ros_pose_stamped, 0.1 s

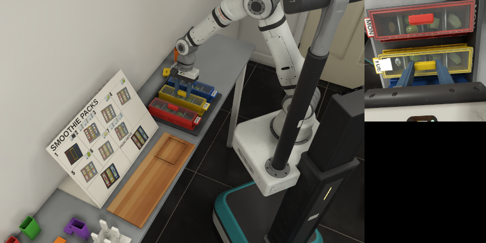R 403 323 931, -11 14 -98, 76 65 0, 43. Base. Camera -616 748 2003, 61 -25 -75, -38 -92 0
pose: {position: {x: 0.4025, y: 0.3231, z: 0.9306}, orientation: {x: -0.414, y: -0.906, z: -0.039, w: 0.081}}
gripper: {position: 0.0428}
base: {forward: 0.0000, left: 0.0000, turn_left: 0.000}

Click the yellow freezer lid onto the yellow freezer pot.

pose: {position: {x: 0.4026, y: 0.3231, z: 0.9289}, orientation: {x: -0.415, y: -0.906, z: -0.039, w: 0.081}}
gripper: {position: 0.0298}
